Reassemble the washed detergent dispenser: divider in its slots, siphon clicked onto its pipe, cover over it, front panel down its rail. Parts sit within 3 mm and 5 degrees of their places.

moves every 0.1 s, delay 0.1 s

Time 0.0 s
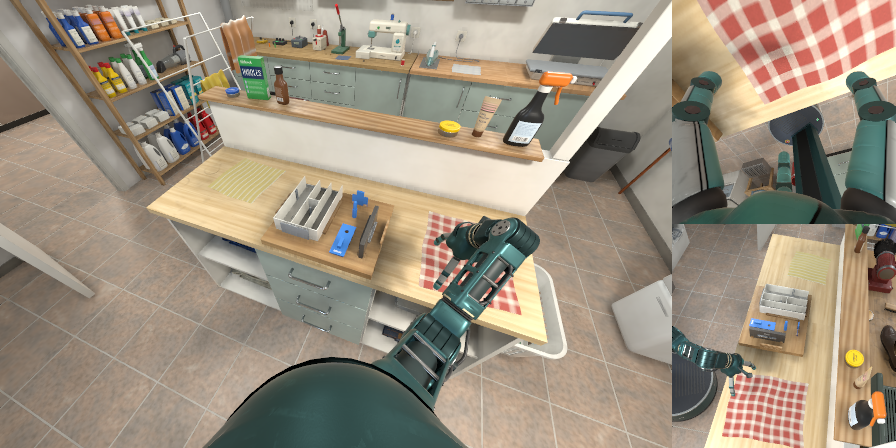C549 R584652343503600505527504404148t500416653i573542653m427542653e543625283

hold
R500498500
R500493500e500493500
R500486500e500485500
R500479500e500479500
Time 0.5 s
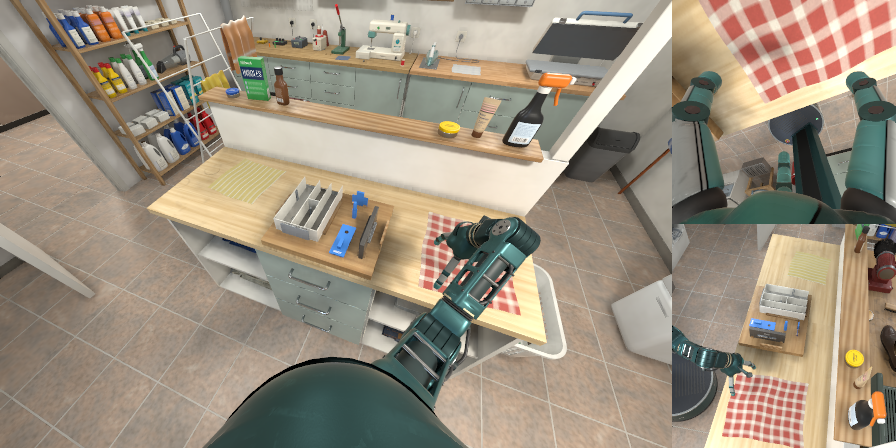C549 R584652343503600505527504404148t500416653i573542653m427542653e543626283

R499475500e501477501
R500473500e501477501
R500476500e501478501
R500479500e500479500
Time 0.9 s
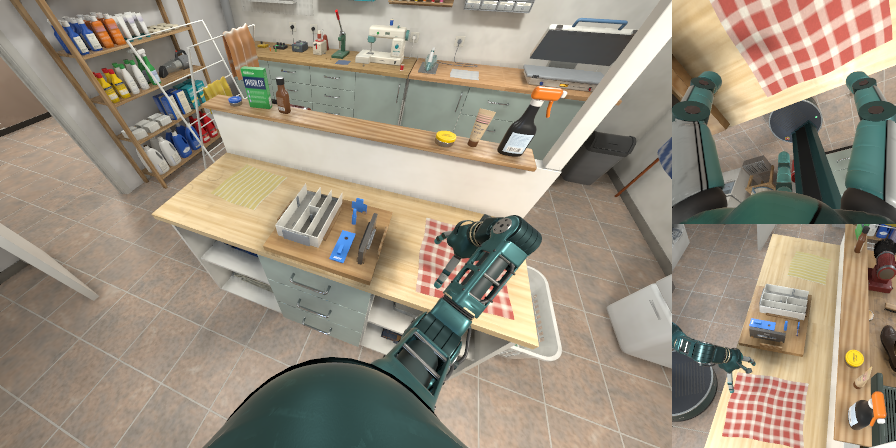C549 R584650344503600505527504404148t500416653i573542653m427542653e544625284

R500480500e500479500
R500480500e500479500
R500479500e500479500
R499478500e500479500
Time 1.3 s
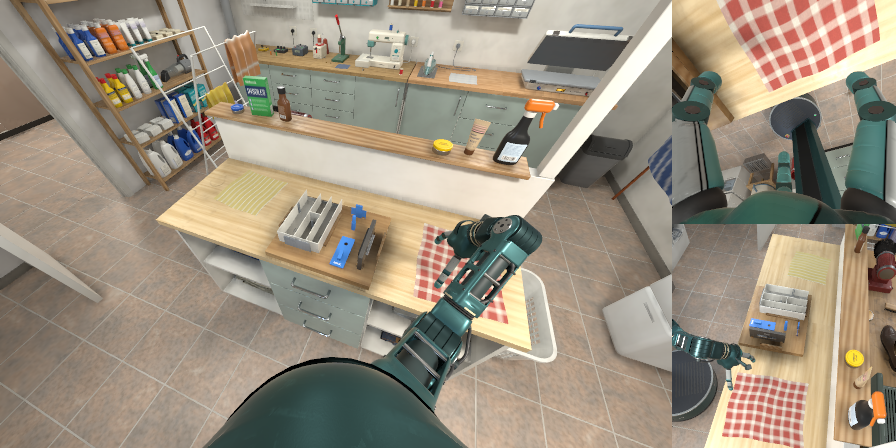C549 R584650344503600505527504404148t500416653i573542653m427542653e544625284

R499479500e500479500
R500480500e500479499
R500482500e499480499
R500485499e498481498
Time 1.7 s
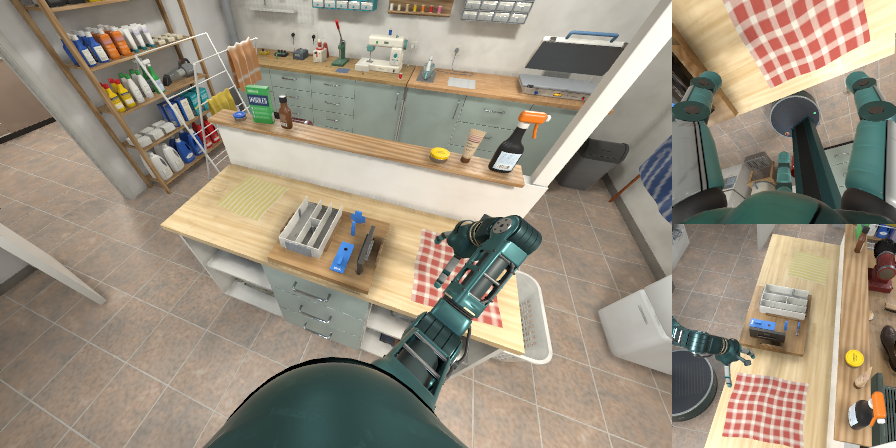C549 R584650344503600505527504404148t500416653i573542653m427542653e544625284

R500492499
hold
hold
hold
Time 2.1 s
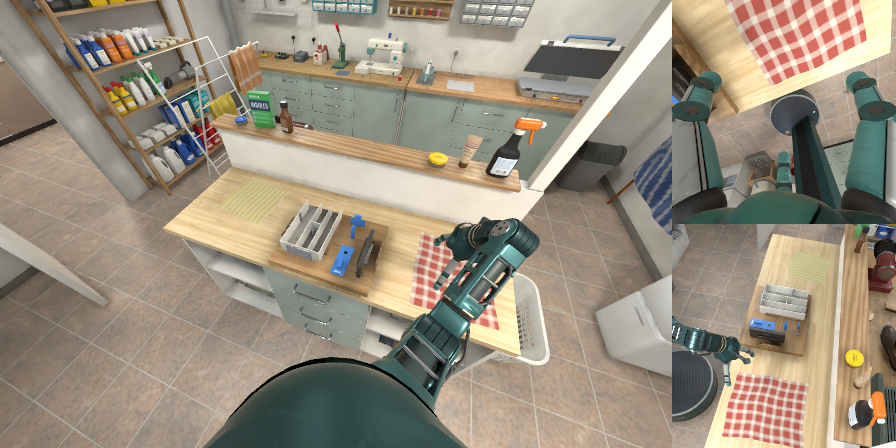C549 R584652343503600505527504404148t500416653i573542653m427542653e543625283

hold
hold
B501500503
B503500511
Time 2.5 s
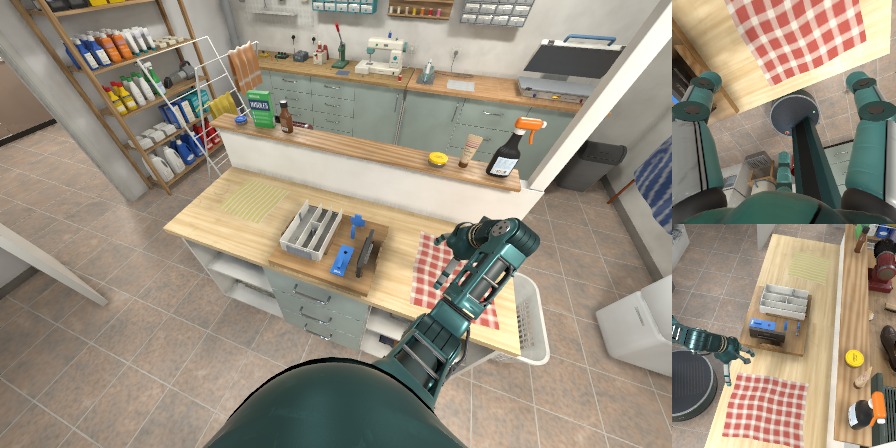C549 R584652343503600505527504404148t500416653i573542653m427542653e543625283

B507500522
R499500502 B511500533
R498500503 B514501543
B516501553
